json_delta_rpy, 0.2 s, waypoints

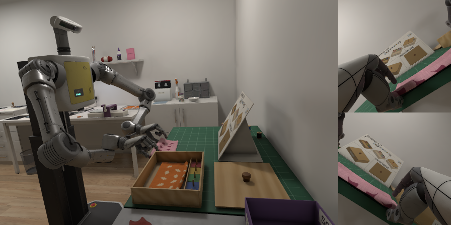R 522 -81 25, 71 0 -71, 71 0 71, 19, tips 14 25 134, 17 74 135, 7 47 80, -11 43 72. L 523 119 25, 71 0 -71, -71 0 -71, 20, tips 14 -25 134, 17 -75 135, 7 -47 81, -11 -43 72. Base. Camera 820 -1007 430, -21 96 -21, 98 20 -8

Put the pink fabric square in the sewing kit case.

{"right": {"position": {"x": 0.5, "y": -0.1, "z": 3.0}, "grip": 0.15, "thumb": {"thumb_x": 0.4, "thumb_y": 2.2, "thumb_z": 0.0}, "index": {"index_x": -1.0, "index_y": -4.0, "index_z": 0.0}, "middle": {"middle_x": -0.1, "middle_y": 0.8, "middle_z": 0.3}, "ring": {"ring_x": 0.0, "ring_y": 0.0, "ring_z": -0.4}}, "left": {"position": {"x": 0.5, "y": 0.1, "z": 3.2}, "grip": 0.15, "thumb": {"thumb_x": 0.9, "thumb_y": -2.2, "thumb_z": 0.0}, "index": {"index_x": 0.0, "index_y": 4.0, "index_z": 0.0}, "middle": {"middle_x": -0.1, "middle_y": 0.0, "middle_z": -0.6}, "ring": {"ring_x": 0.0, "ring_y": 0.1, "ring_z": 0.2}}}
